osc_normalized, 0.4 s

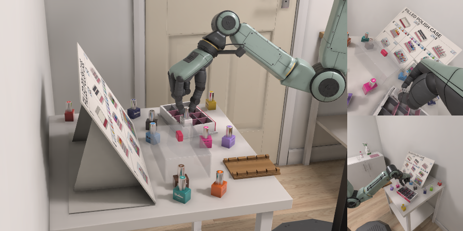R 535 -47 86, 5 5 -100, 96 27 6, 3, tips 20 41 148, 22 72 150, 8 54 76, -14 52 67. Base. Camera 865 1152 632, -22 -88 -42, -97 23 2

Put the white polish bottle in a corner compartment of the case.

[0.014, 0.016, -0.105, -0.045, 0.029, -0.001, 1.00, 0.000, 0.000, 0.000, 0.000, 0.000, 0.000, 0.000, 0.000, 0.000, 0.000, 0.000, 0.000, 0.000, 0.000, 0.000]
